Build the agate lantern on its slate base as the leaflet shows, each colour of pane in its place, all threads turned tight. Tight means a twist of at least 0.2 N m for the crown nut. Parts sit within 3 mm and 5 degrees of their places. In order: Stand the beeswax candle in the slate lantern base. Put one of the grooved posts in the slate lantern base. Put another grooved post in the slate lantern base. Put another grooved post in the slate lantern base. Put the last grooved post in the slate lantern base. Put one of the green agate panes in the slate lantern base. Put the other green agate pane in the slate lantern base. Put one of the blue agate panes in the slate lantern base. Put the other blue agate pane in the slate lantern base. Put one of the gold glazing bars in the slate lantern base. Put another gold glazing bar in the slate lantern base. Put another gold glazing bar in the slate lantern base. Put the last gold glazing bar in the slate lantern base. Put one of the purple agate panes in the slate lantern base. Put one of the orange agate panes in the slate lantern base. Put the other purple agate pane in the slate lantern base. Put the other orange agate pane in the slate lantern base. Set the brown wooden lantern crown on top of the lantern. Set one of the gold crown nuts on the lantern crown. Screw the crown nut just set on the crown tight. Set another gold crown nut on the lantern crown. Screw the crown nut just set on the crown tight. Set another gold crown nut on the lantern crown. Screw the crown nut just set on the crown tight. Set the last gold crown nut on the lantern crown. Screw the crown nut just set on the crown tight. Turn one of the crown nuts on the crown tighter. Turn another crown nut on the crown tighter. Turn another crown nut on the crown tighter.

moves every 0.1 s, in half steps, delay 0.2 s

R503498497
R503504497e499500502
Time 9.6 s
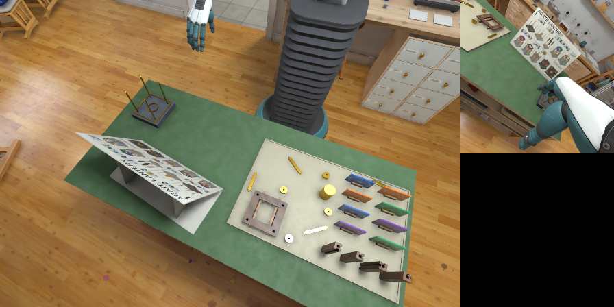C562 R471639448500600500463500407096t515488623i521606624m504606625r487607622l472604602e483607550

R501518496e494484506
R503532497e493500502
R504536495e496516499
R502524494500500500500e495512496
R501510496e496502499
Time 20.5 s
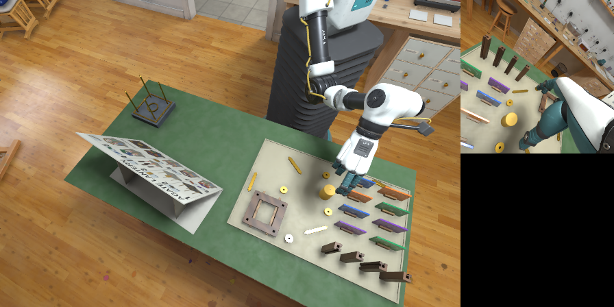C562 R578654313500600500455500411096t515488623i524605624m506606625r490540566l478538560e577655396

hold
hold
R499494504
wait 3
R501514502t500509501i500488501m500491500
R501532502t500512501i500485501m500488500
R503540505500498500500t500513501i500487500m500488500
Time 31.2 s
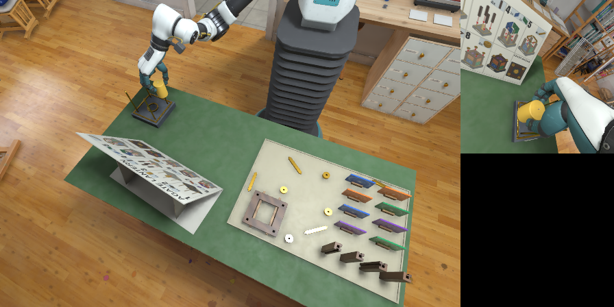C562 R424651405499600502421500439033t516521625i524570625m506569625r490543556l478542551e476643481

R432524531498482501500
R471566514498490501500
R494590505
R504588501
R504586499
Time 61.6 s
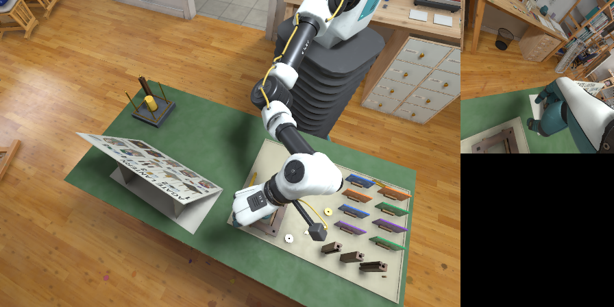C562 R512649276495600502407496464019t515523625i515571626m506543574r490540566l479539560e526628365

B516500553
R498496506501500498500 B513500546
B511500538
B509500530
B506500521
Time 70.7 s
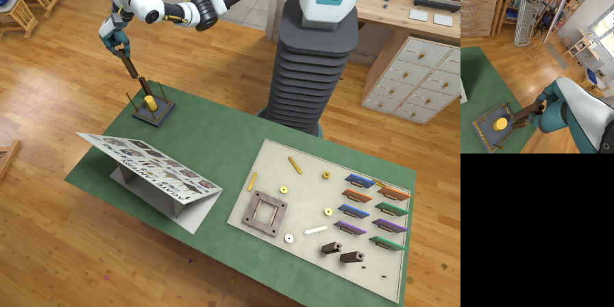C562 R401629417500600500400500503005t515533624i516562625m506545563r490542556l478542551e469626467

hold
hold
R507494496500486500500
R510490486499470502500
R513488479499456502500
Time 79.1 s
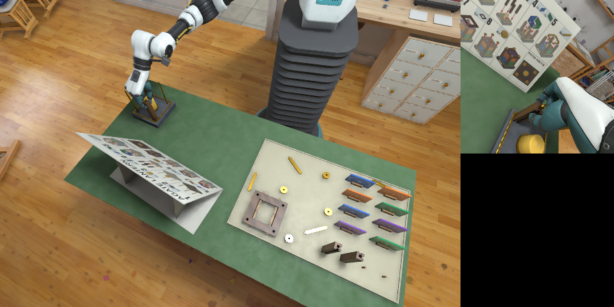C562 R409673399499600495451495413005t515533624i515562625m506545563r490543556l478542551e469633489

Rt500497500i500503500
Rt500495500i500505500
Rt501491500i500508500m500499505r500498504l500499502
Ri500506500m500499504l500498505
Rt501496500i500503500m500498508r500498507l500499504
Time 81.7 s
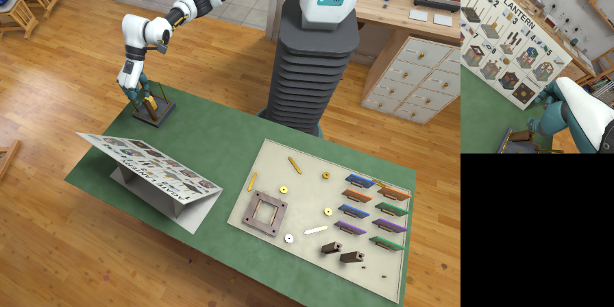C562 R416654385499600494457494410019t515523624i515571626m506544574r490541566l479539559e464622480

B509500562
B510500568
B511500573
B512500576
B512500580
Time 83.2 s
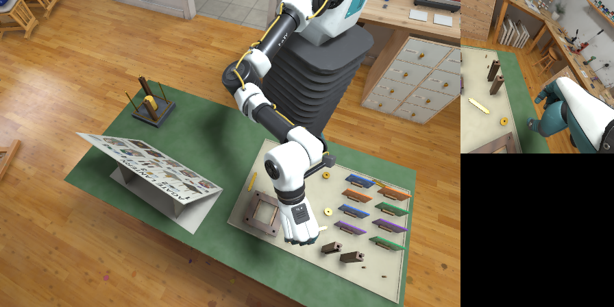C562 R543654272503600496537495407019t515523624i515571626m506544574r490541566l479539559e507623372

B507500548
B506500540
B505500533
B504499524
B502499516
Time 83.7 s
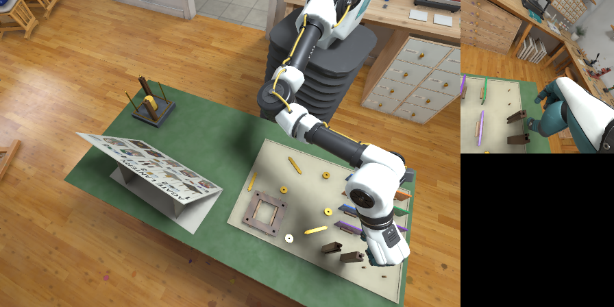C562 R585654264504600496555495416019t515523624i515571626m506544574r490541566l479539559e530623355

hold
hold
hold
hold
hold
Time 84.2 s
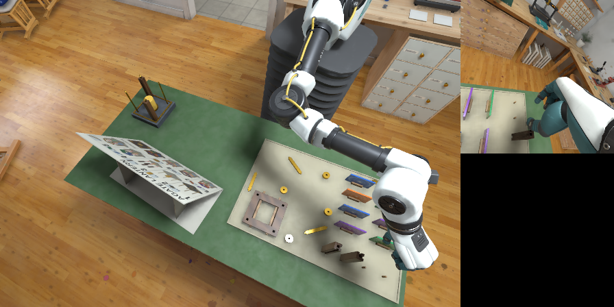C562 R596654263504600497559495419019t515523624i515571626m506544574r490541566l479539559e536622350

R496498501500514500500t500498500i500501500
R487498500502530501500
R481498500501544502500
R477500499501554502500
R478502497501560502500
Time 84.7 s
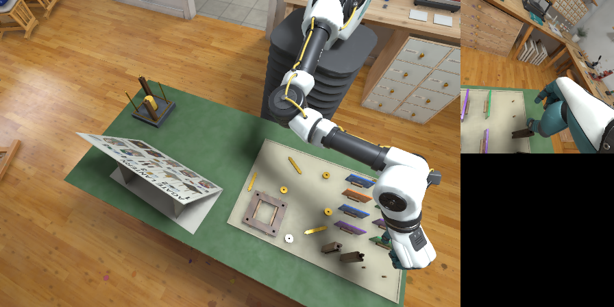C562 R594654262504600497550495414020t515522624i515572626m506544574r490541566l479539559e535623351

R476502497504560501500
R476506497504560501500
R476510497503560503500
R476522497503562503500
R477532499504558501500
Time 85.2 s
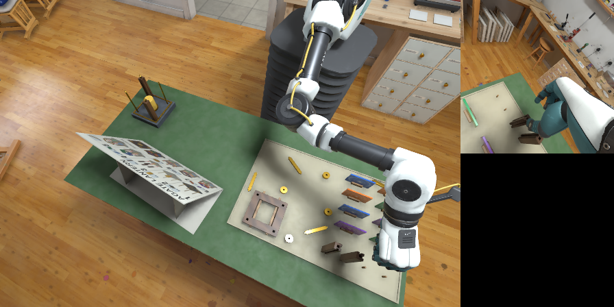C562 R588656261501600498500498400021t515521624i516572626m506544574r490541566l479539559e544632351

R483550501502540501500
R491564501499522502500
R495566503
R499556504500502500500
R499542504
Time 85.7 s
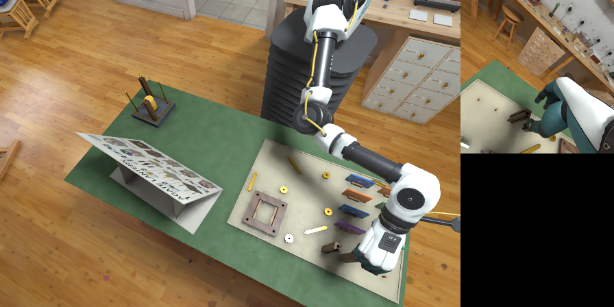C562 R583667260500600500459500409021t515521624i516572626m506544574r490541566l479539559e557641353

R499528502
R501512502
hold
hold
R499496504
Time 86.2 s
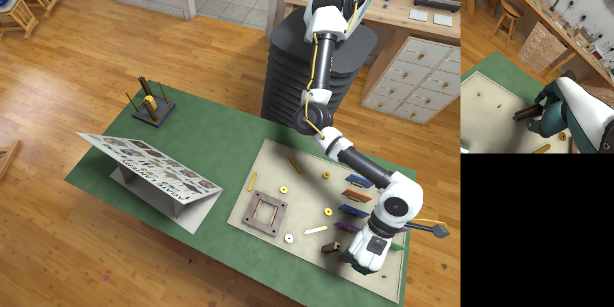C562 R583678260500600500458500409021t515521624i516572626m506544574r490541566l479539559e559645355

Rt500506500i500494500
hold
Ri500494500
Rt500505500i500493500
Rt500504500i500494500
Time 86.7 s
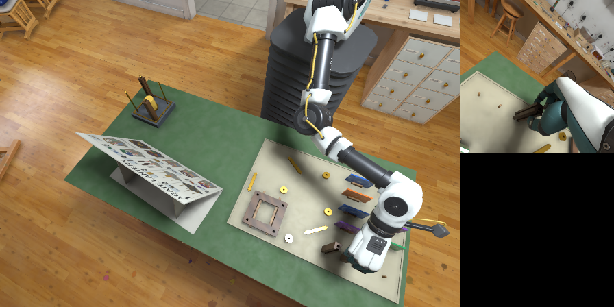C562 R583678260500600500458500409014t515526624i516567626m506543574r490541566l479539559e558645355

Rt500504500i500493500
Rt500504500
Rt500505498i501492497m500500499
Rt501512496i502487495m500500497r500500497l500501498
Rt501518494i503482493l501500497
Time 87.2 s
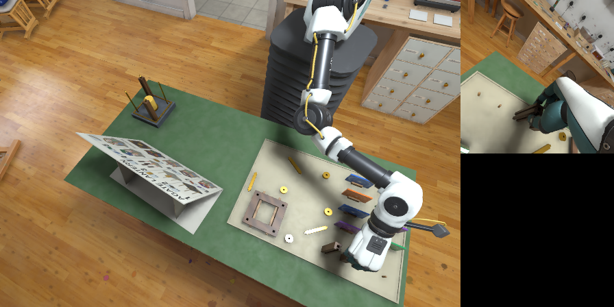C562 R583678260500600500458500409008t515529625i515561627m506543574r490541566l479539559e558645355

R501492502i503484494m500500497
R501476502i503484494m500500497r500500497l501501498
R499456504t502517495m500500497l500500498
R499426504m500500497r500500497l500500498
R499400504m500500497r500500497l500500498
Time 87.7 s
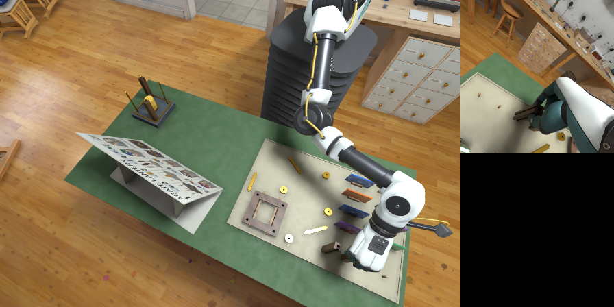C562 R583675260500600500458500409006t515530624i516559625m507544570r490541562l479540556e558644355

R499380502
R499376502m500500497r500501497l500501498
R499370502
R499370504m500500497l500501498
R501372504m500501498r499501499
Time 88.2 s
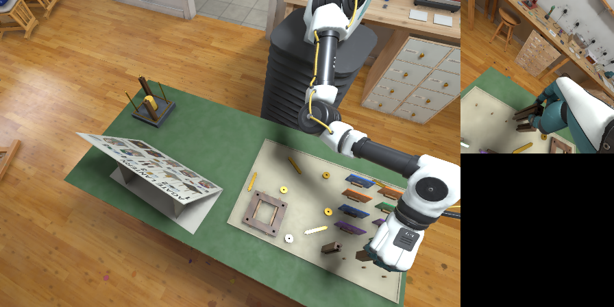C562 R583648260500600500458500409006t515530624i516559625m507544566r491541558l479540553e559636349

R501376504
R501394504
R499420504m500500499r500501499l500501499
R499456504
R499482504
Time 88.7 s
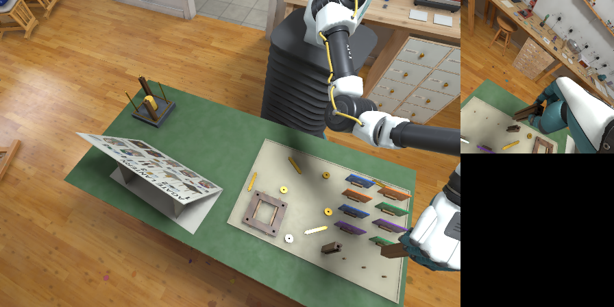C562 R583617260501600500458500409007t515530624i516559625m507545563r490542557l478541551e573621342

hold
hold
hold
B499500496
Rt503517494 B497499488
B495498479
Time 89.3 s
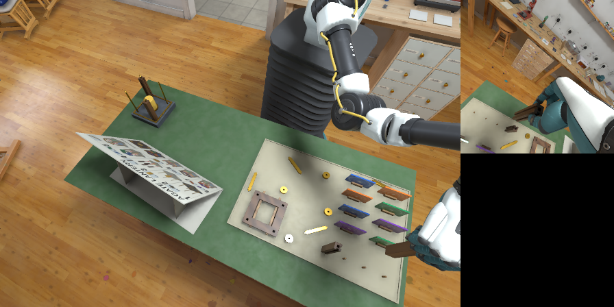C562 R583614260500600500458500409007t515530624i516559625m507545563r490543556l478542551e576618341

B493497471
B491497463
B489496455
B487496448
B485495441
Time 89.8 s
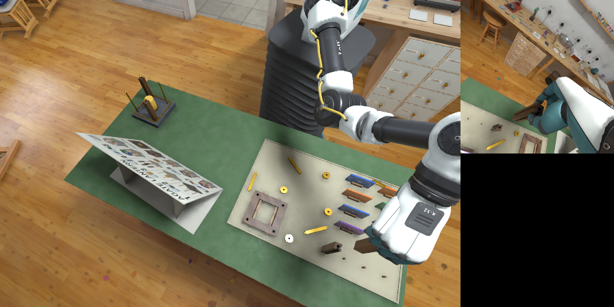C562 R562614262500600500450500413006t516531624i516559625m507545563r490543556l478542551e563618344

B484495435
B483494429
B482494426
B481494423
B481494421
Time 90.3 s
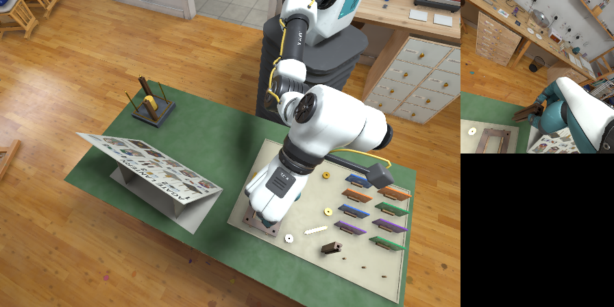C562 R510614278500600500432500427006t516531624i516559625m507545563r490543556l478542551e529618358

B480494419
B480494418
B480494418
B480494419
B481494422
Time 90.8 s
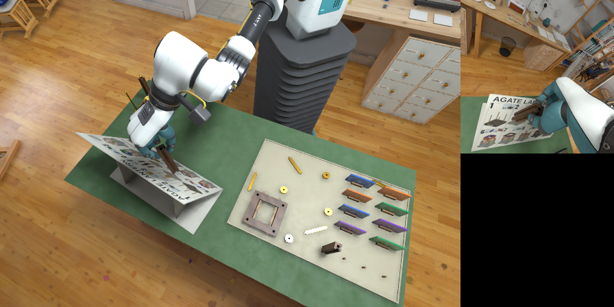C562 R450614316500600500413500451006t516531624i516559625m507545563r490543556l478542551e492618386

B481494424
B482495428
B484495433
B486495439
B487496445
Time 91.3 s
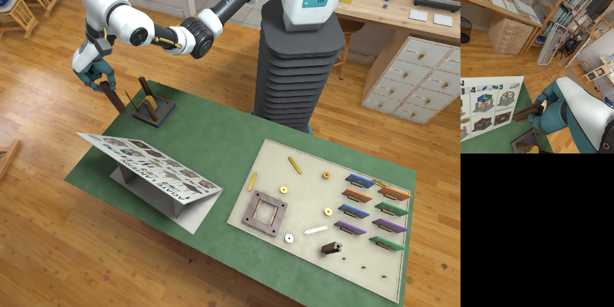C562 R404614369500600500402500478006t516531624i516559625m507545563r490543556l478542551e465618423

B488496452
B490496459
B492497467
B494498475
B496499484
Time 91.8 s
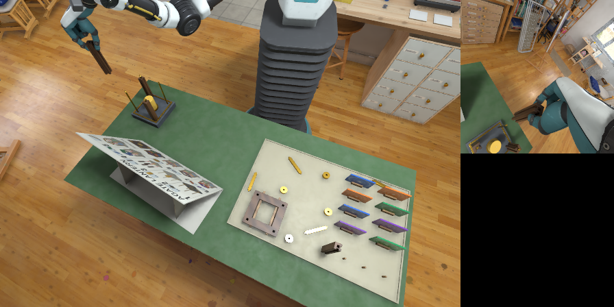C562 R384614411500600500400500498006t516531624i516559625m507545563r490543556l478542551e454618452

hold
R502496499502500501500
hold
hold
R503496503
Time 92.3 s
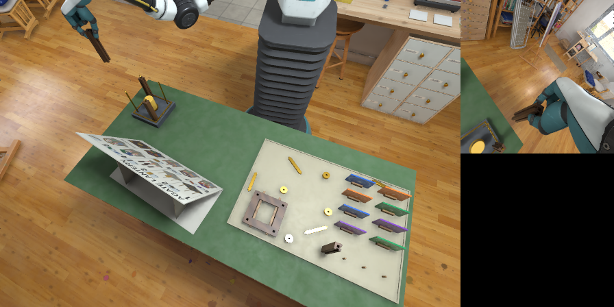C562 R380614422500600500400500503006t516531624i516559625m507545563r490543556l478542551e452618460

hold
Rt501516495
hold
hold
R507500496500486500500
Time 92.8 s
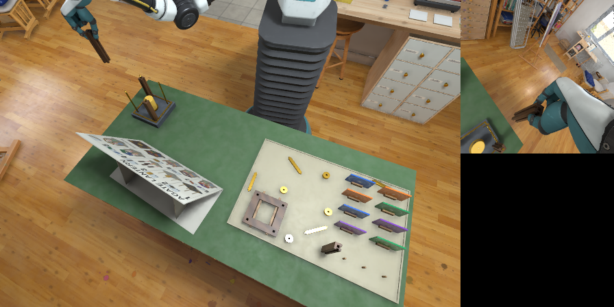C562 R379614422500600500400500503006t516531624i516559625m507545563r490543556l478542551e452618460

R511506491500470500500
R513510485500456500500
R514512481500446500500
R517514478500442500500
R520518477498440499500
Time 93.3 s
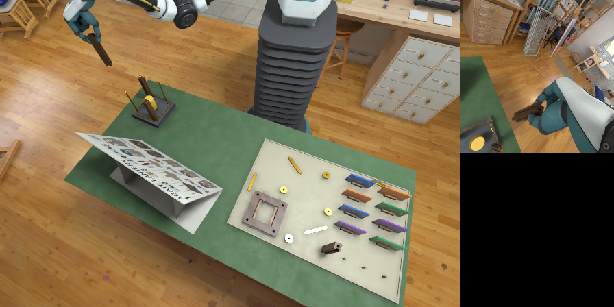C562 R381616419500600501402500478006t516531624i516559625m507545563r490543556l478542551e450620464

R520522477498438499500
R517526478500438500500
R517534478500438500500
R517544478498442499500
R514554483498458499500
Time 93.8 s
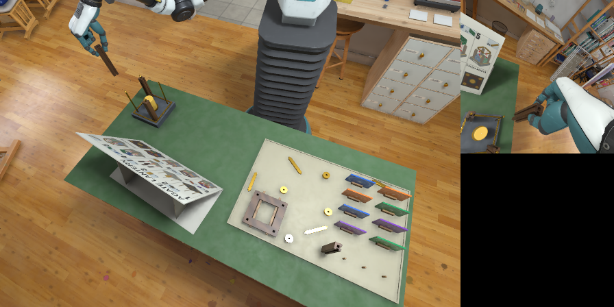C562 R385624413499600502429501430006t516531624i516559625m507545563r490543556l478542551e446621477

R509560490498472499500
R505548497498486499500
R502530501
R504512501
hold
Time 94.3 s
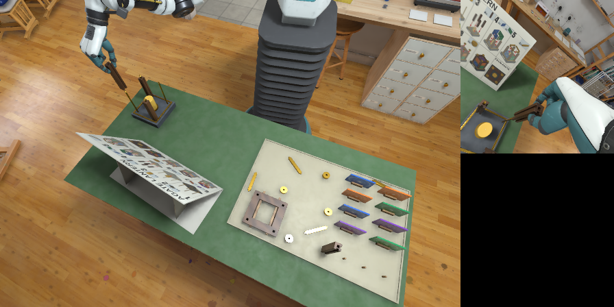C562 R387638410499600501452500412006t516531624i516559625m507545563r490543556l478542551e445623486

hold
hold
R501498502498496501500
R501498502498492501500
R501496502498494501500
hold
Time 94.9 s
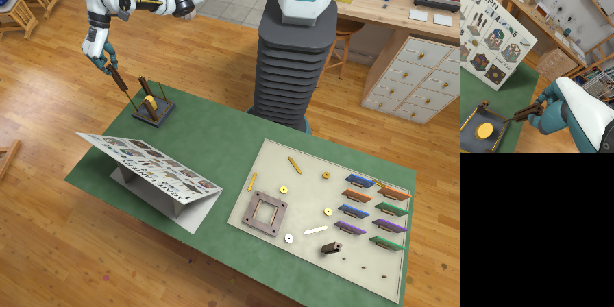C562 R387639409499600500453499412006t516531624i516559625m507545563r490543556l478542551e445624488

hold
hold
hold
R505496504
hold
hold
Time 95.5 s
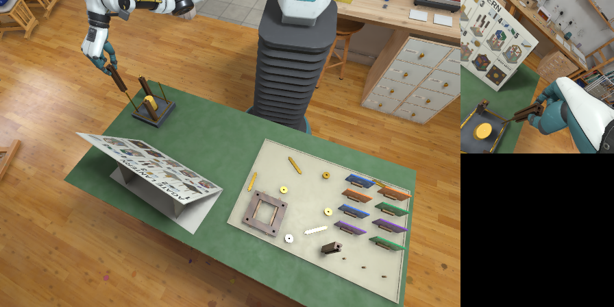C562 R387639409499600499455498411006t516531624i516559625m507545563r490543556l478542551e445623489

R504498501
R504502501
R504506501
R501504502
R502502501
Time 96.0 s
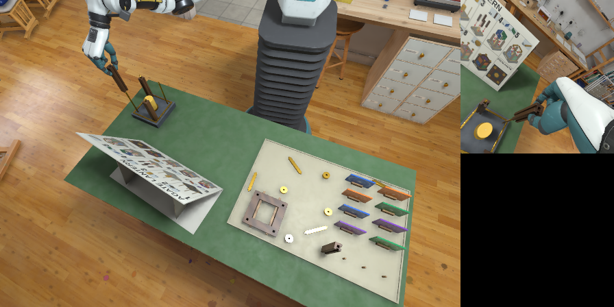C562 R387640410499600499455498411006t516531624i516559625m507545563r490543556l478542551e445623490

R500500500
R498500499
R498498499
R500500500
R502502501
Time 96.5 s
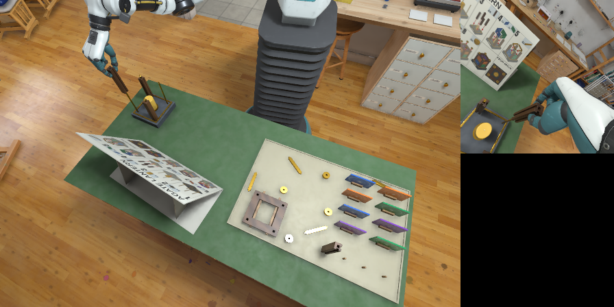C562 R386641409499600499455498411006t516531624i516559625m507545563r490543556l478542551e445624489

R501506502
R501506502
R502506501
R504500501
hold
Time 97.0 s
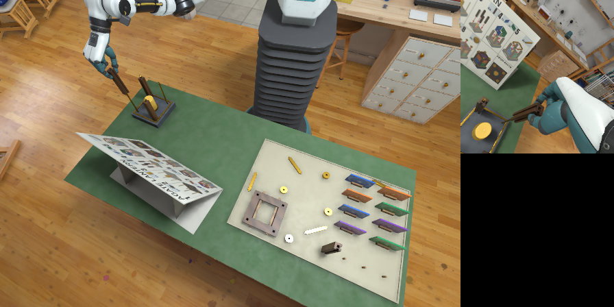C562 R386643409499600499455498411006t516531624i516559625m507545563r490543556l478542551e445624489

hold
hold
R508514502498500506500
R511536504500500508500
R511558505500498506500
R507568504
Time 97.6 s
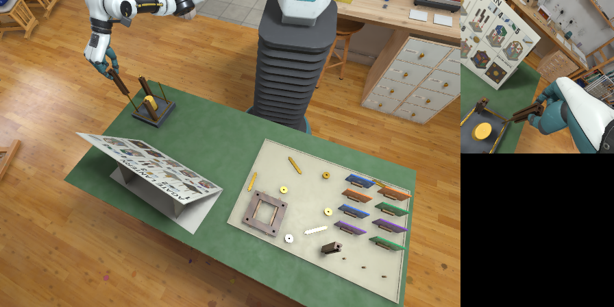C562 R386645409497600498455497411006t516531624i516559625m507545563r490543556l478542551e445624491

R506576502
R504576501
R504564501
R504548501
R505526504
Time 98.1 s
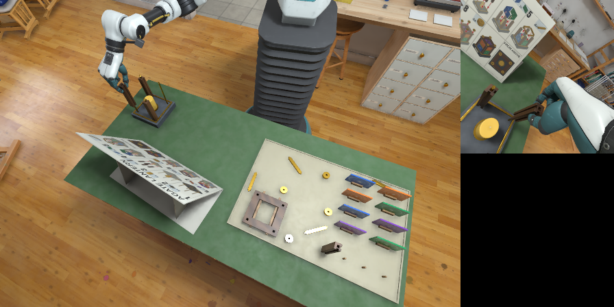C562 R387664410495600498456496410006t516531624i516560625m507545563r490543556l478542551e447630497

hold
hold
R504496501
hold
hold
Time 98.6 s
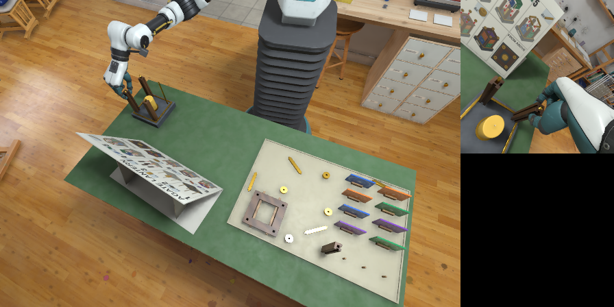C562 R388671410494600498456496410006t515532624i516560626m507545563r490543556l478542551e449633496

hold
R503498503500504500500
R505500504
R506502502499504502500
R506502502
R504504501500500500500
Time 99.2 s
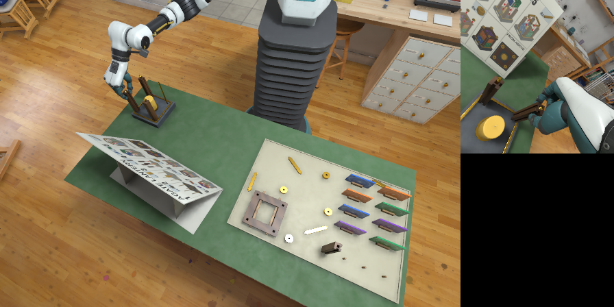C562 R388671410494600498454496411006t515532623i516560626m507545563r490543556l478542551e449634496

R503504503
R502502501
hold
R502500501
R501500502
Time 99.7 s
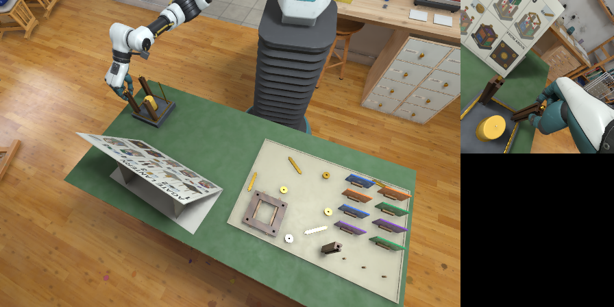C562 R388673410494600498454496411006t515531624i516560626m507545563r490543556l478542551e450635496

hold
hold
R502498501t502515496i503482493
hold
Rt501511497i501486495
Rt500504499i499496499
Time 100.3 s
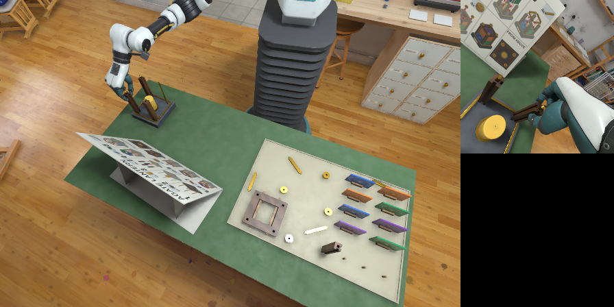C562 R387673410494600498454496411006t516531624i516560626m507545563r490543556l478542551e450635496

Rt500499500i499502500
Rt500497500i500504500
Rt500496500i500505500
Rt500492500i500510500m500499505r500500503l500498504
Rt500495500i500507500m500499504r500499504l500499503
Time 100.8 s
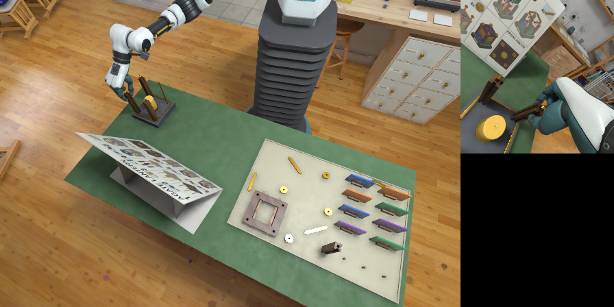C562 R387674410494600498454496411009t515529624i516562626m507545563r490543556l478542551e450635496

R504494501m500499509r500498507l501498506
R504492501m499500508r500499504l500499503
R504472501r500500504l500500503
R504446499m499501506r500500502l500500502
R502414499r500500502
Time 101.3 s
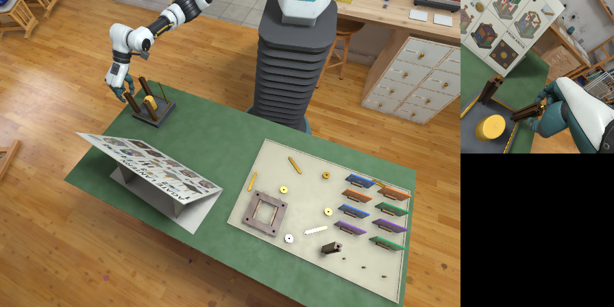C562 R387673410494600498454496411019t515523624i516571626m507543570r490541562l478540556e450635496

R502396501i499499500m500500501r500500502
R503388503r500500502l501500501
R504396501r500499501
R502414501r500499501
R504440501l500499501
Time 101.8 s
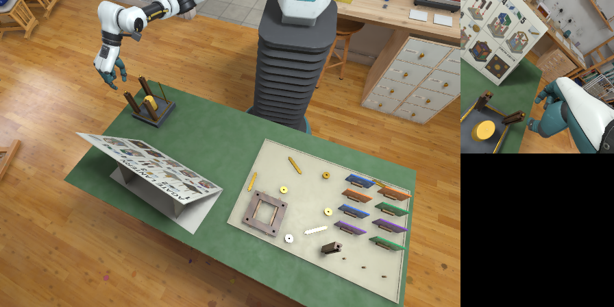C562 R387652410494600498454496411019t515523624i515571626m506543575r490541565l478540558e445626496

R503470503
R501488502
R502496501
hold
R504496501
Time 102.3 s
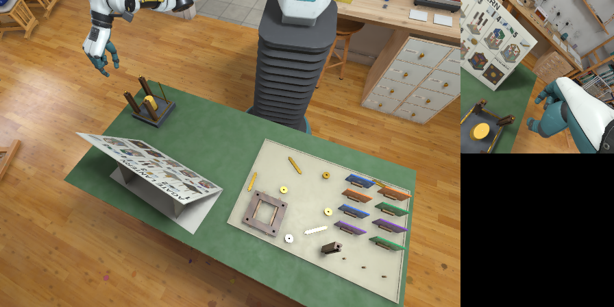C562 R387639410494600498454496411019t515523624i515570626m506543574r490540566l479539560e444622493

hold
B502501505
B505503514
B509506524
B512508534
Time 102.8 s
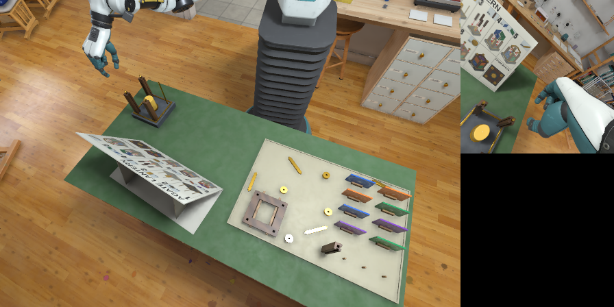C562 R388639408494600498455496411019t515523624i515570626m506543574r490540566l479539560e444622491

B515510543
B518512551
B521514559
B523516565
B525518572
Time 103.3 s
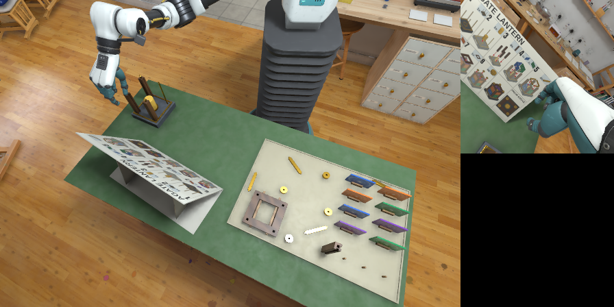C562 R407639372494600497469496405019t515523624i515570626m506543574r490540566l479539560e449622467

B526519575
B527519578
B528520581
B528520582
B528520580
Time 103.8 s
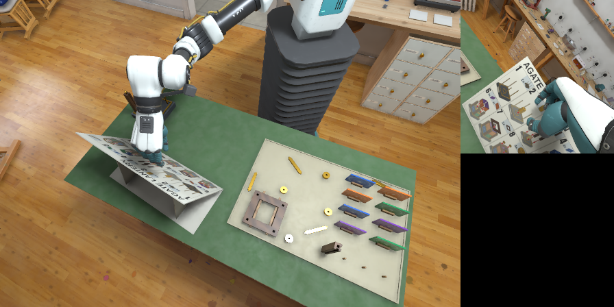C562 R453639317495600496496496400019t515523624i515570626m506543574r490540566l479539560e466623421

B527519576
B526518573
B524517569
B522516564
B519514556
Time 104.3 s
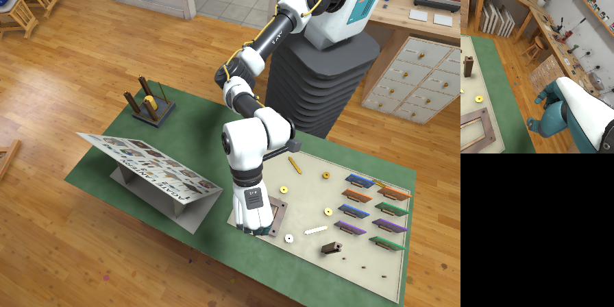C562 R516639275497600495525496403019t515523624i515570626m506543574r490540566l479539560e499622378

B517511548
B514509540
B511507531
B507505521
B504502511
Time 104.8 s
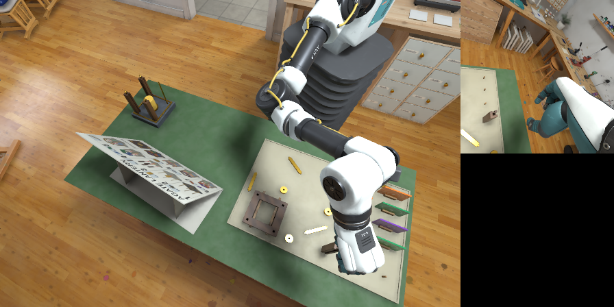C562 R561639258497600495543496410019t515523624i515570626m506543574r490540566l479539560e528622355

hold
hold
hold
hold
hold
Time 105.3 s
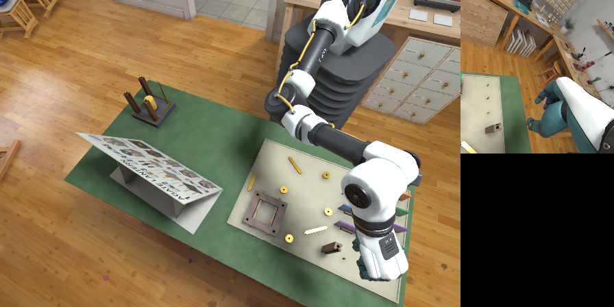C562 R568639257498600494546496411019t515523624i515570626m506543574r490540566l479539560e534622351

R503506509500514500500t500499501i500501500
R502516515502532499500
R500526519502548499500t500499500
R503532524502558499500i500501500
R505540525503562497500
